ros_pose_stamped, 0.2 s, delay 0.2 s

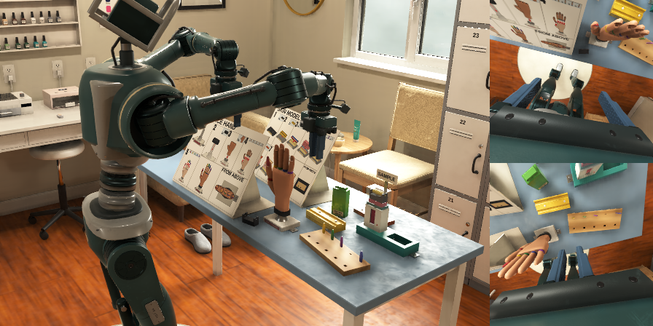R 542 -138 279, -2 -1 -100, 16 -99 1, 20. L 336 65 356, 0 0 -100, 21 -98 0, 110. Base. Camera -262 -1443 806, 38 86 -35, 92 -40 1
right_pose: {position: {x: 0.5419, y: -0.1383, z: 0.2791}, orientation: {x: 0.997, y: 0.081, z: -0.009, w: 0.006}}
right_gripper: {position: 0.0201}
left_pose: {position: {x: 0.3357, y: 0.0649, z: 0.3560}, orientation: {x: 0.994, y: 0.107, z: -0.001, w: 0.000}}
left_gripper: {position: 0.1096}
base: {forward: 0.0000, left: 0.0000, turn_left: 0.000}

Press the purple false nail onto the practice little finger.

right_pose: {position: {x: 0.5628, y: -0.2009, z: 0.2147}, orientation: {x: 0.944, y: 0.329, z: -0.004, w: 0.009}}
base: {forward: 0.0002, left: 0.0000, turn_left: 0.000}
